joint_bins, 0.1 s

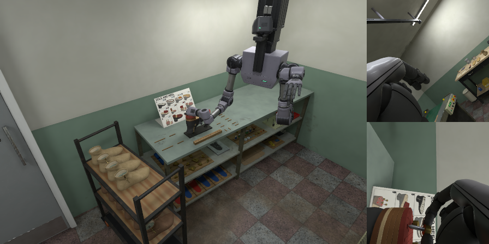R joints 0 4 85 -70 -95 42, 335 -468 228, -58 -61 -54, 56 -78 28, 3, tips 15 32 109, 22 56 110, 5 44 65, -12 42 58, -28 40 53. L joints 44 12 138 1 -105 0, 514 339 673, 63 20 -75, -77 -1 -64, 96, tips 15 12 123, 26 -105 124, 5 -106 125, -16 -106 122, -40 -102 103. Torso joints 658. Base. Camera 1676 587 1232, -65 -54 -54, -63 78 -3

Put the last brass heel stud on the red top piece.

128 128 128 128 128 128 0 128 128 128 128 128 128 128 128 128 128 128 128 128 128 128 128 128 128 128 128 128 255 128 128 128 128 128 128 128 128 128 128 128 128 128 128 128 128 128 128 128
